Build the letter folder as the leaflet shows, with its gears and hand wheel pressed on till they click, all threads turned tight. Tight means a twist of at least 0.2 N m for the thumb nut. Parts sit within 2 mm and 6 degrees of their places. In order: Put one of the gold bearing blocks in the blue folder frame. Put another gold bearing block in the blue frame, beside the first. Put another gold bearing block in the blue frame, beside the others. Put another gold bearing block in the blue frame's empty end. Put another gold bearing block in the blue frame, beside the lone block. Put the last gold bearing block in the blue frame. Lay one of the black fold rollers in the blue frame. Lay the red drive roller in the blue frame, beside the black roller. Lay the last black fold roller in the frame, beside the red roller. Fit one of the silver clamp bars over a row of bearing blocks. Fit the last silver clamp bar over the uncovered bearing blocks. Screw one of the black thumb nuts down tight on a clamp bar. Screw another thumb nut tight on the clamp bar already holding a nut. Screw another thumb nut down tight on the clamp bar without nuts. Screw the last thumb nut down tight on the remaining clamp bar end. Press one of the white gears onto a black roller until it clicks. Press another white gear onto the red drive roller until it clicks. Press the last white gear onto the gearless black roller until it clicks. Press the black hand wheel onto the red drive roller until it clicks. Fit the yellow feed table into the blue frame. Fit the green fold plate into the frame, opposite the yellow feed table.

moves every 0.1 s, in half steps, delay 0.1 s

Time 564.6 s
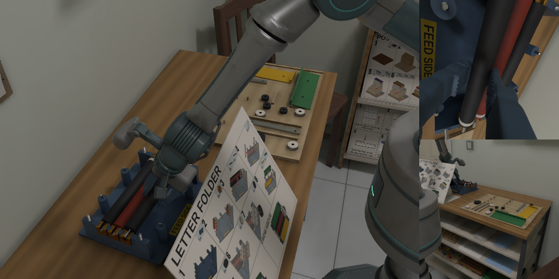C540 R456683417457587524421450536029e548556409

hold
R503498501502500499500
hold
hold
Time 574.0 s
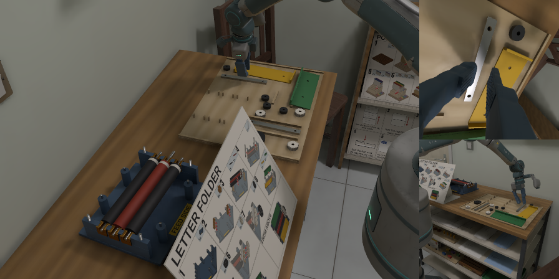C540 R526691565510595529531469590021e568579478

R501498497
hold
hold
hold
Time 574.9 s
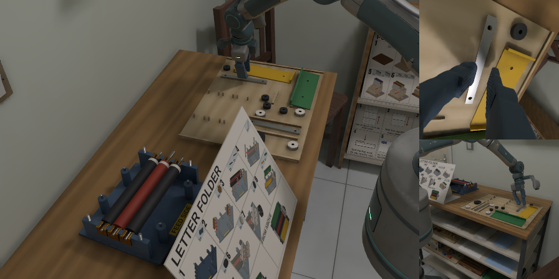C540 R526693564510595530531468590021e567581479

R501534497
R501520497
hold
hold
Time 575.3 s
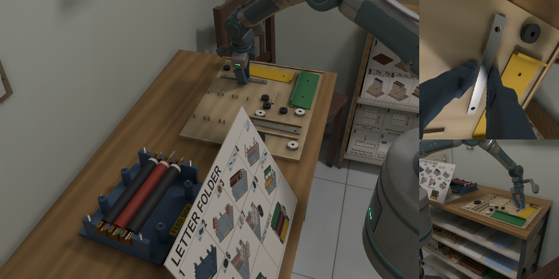C540 R526698564510595530531469590019e566586480

R503512501502500499497
hold
hold
R504508500502502499500
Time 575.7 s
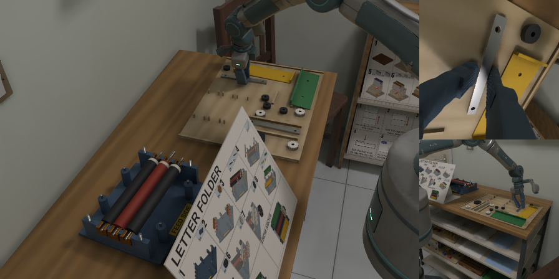C540 R526699564510595529531469590016e566586480

hold
hold
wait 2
R504508500502500499492
R504508500502500499492
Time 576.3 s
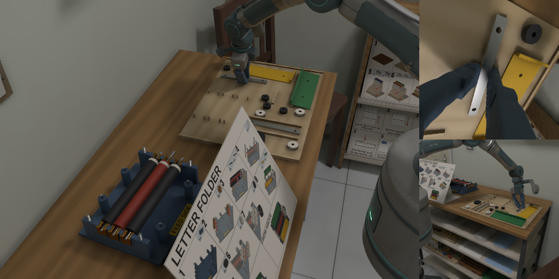C540 R525699564510595529532469590016e566586480

R504508500502500499492
hold
hold
hold
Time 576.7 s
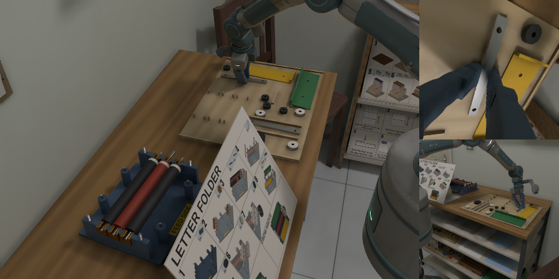C540 R525699564510595530532468589014e566586480

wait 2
R504486500499498498500
R504462498497492497500
R498432490493472494500
R491414471488452492500
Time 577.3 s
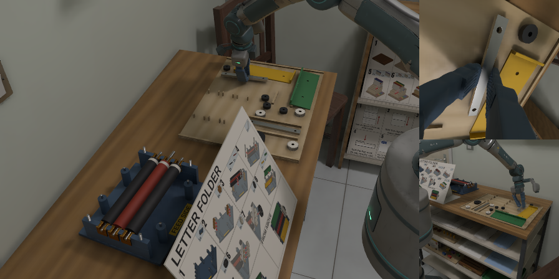C540 R526693564510595528524470592014e567581479

R472428436484442491500
R452454402481438490500
R441474380483440490500
R440480377484442492500
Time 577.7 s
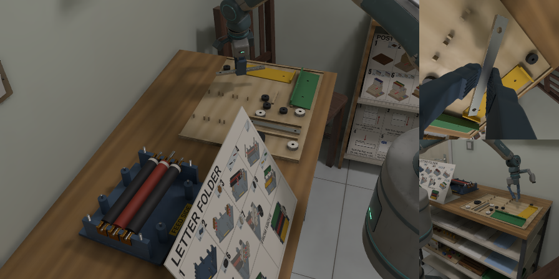C540 R517683547506598521481480596014e565569471

R441482377485442494500
R441484377484440496500
R439484375484438496500
R440484375483438498500
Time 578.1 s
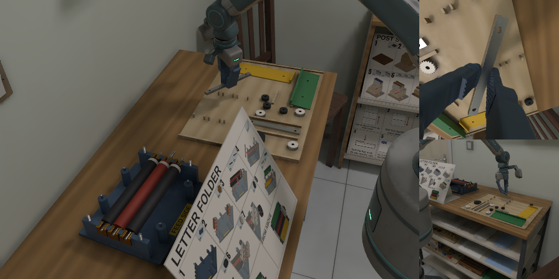C540 R505680523502599514443490581014e560561461

R439484375484436499500
R440486376484434500500
R440484376486432502500
R440484375485432503500
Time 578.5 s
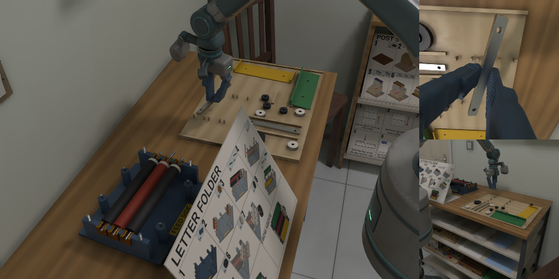C540 R493678499499600504412497547014e556556450

R440482378487432505500
R441484377488432507500
R439486378488432509500
R439484377489434510500
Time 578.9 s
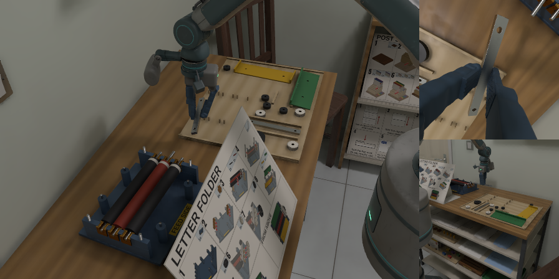C540 R481675474495600495400495502014e551554441

R439484377490436510500
R439484376491438511500
R439484377491440513500
R440484378491440514500
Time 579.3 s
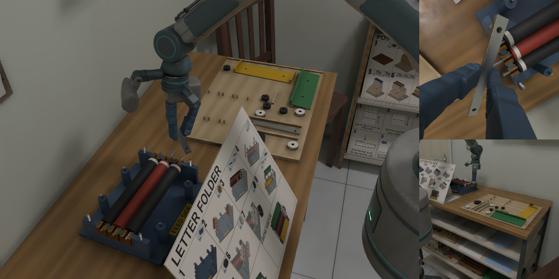C540 R468673450492599487410487459014e547554430

R441486379491442516500
R442494383491442516500
R451510402493440517500
R466530426493440518500
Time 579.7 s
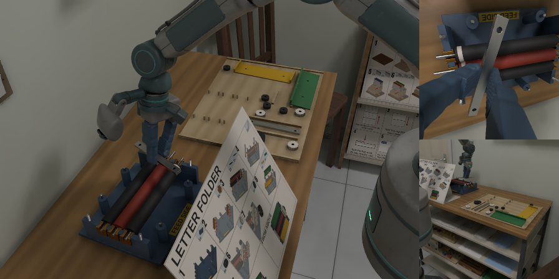C540 R457672427489597478436476427014e542557422

R481538457494450517500
R493536481494464512500
R497520495497482507500
R502508499499494503500
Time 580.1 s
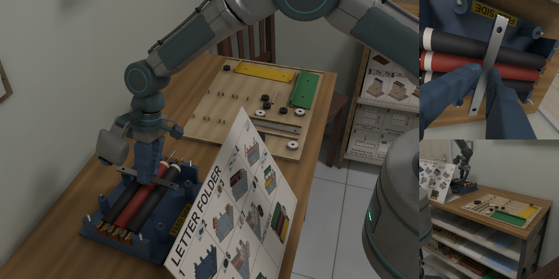C540 R454679421487595472460469414014e538562421

hold
hold
hold
R501496502
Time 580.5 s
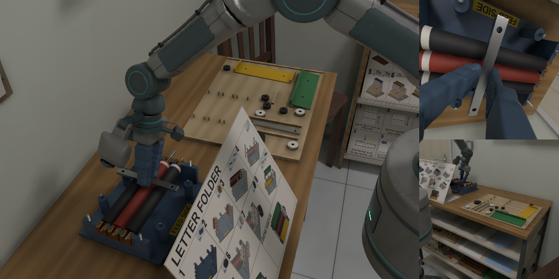C540 R454679421487595472460469414014e538562421

hold
R505502504
R506508506
R505508504
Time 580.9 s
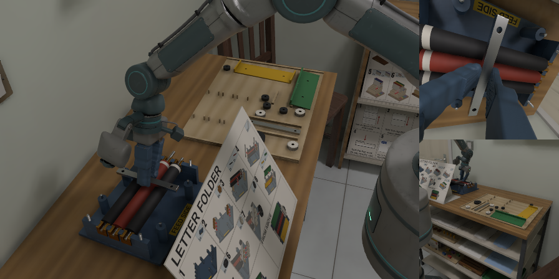C540 R454680422487595472460469414014e538562421

hold
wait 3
R503496501
R504496503
hold
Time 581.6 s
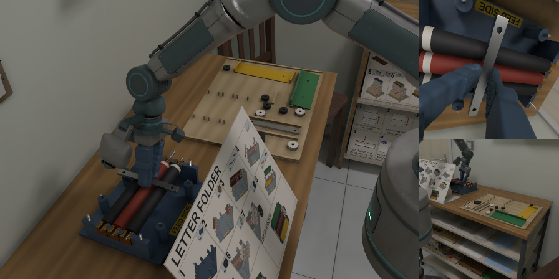C540 R454681422487595472460469414014e538563422

R504496503
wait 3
R503496501500498500510
R503496501500498500509
hold
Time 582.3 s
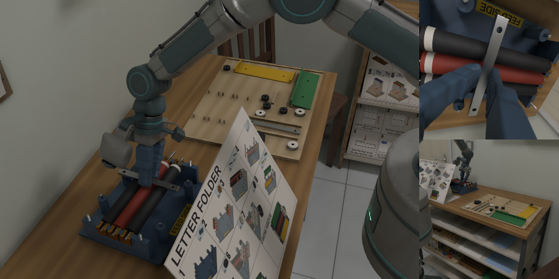C540 R454681422487595472461469413014e538563422

hold
hold
hold
R509496495502500499500
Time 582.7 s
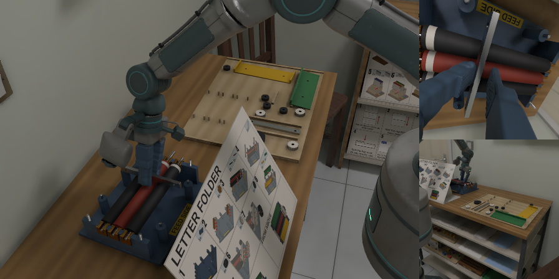C540 R454680423487595472461469413023e538563422

R519488490507500496500
R539482479519500492500
R563482469534500487500
R572494465537500485500
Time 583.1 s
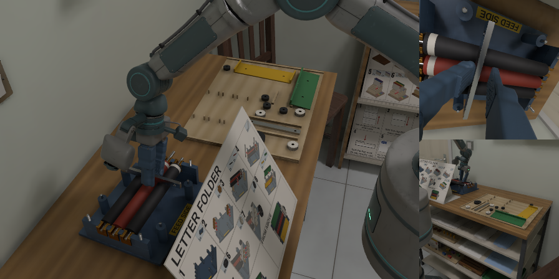C540 R458679421490597477460475412024e539559419

R562506471531500487500
R541520485520500491500
R520528495510500493500
R508526499
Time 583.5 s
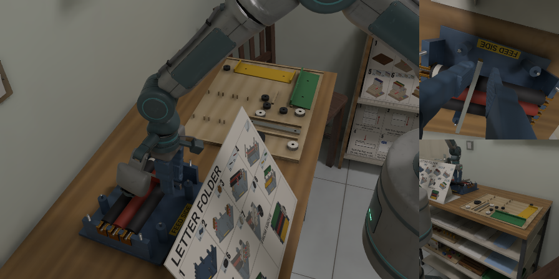C540 R470680415499600498458498409024e542553409

R503512501500500500500
R503500501
hold
hold
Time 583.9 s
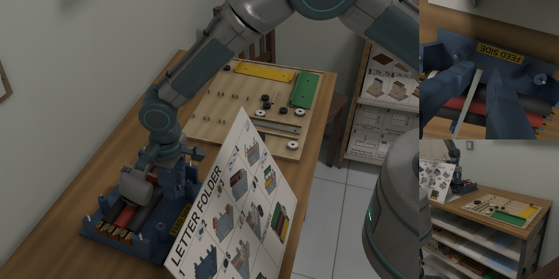C540 R470684415500600500458500409024e541555408

R503498501500500500477
hold
hold
hold
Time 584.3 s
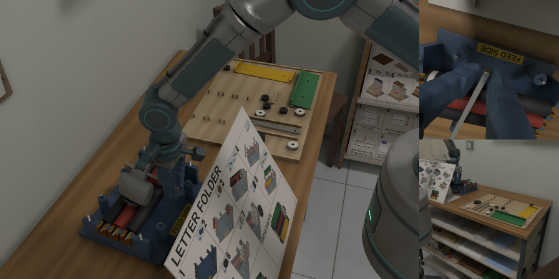C540 R470684415500600500459500409008e541555408

hold
hold
R503494501
R503478503
R506462508
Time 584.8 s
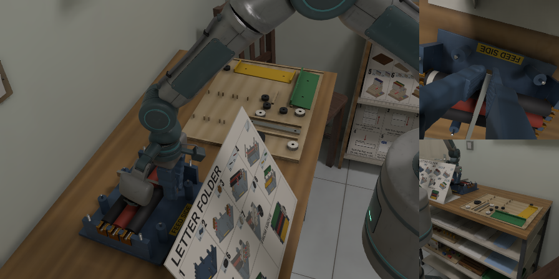C540 R470684415500600500459500409008e541555408

R514456527
R524462548
R532478567
R535490574
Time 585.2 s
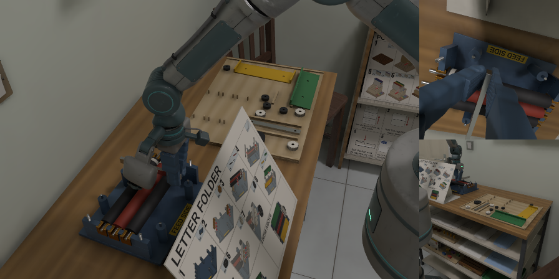C540 R473677421500600500459500409008e544550411

R536500571
R531500565
R525508546
R516514526
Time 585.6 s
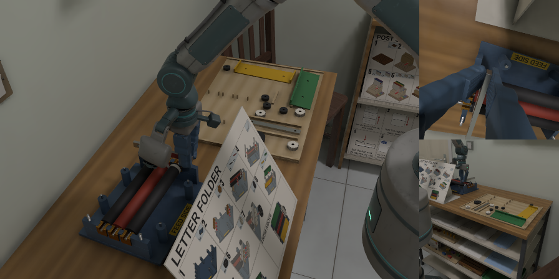C540 R480677435500600499458499409008e548548418

R506512508
hold
R502496499
hold
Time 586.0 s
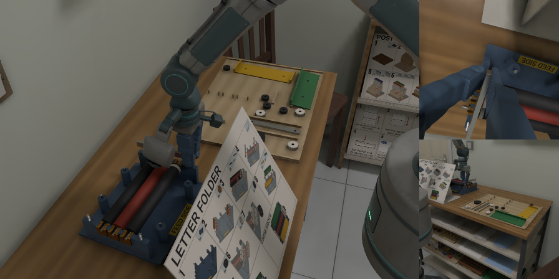C540 R481679437500600500458500409008e547549420

hold
R498482490495500502500
R491470475485500507500
R478474446467500515500
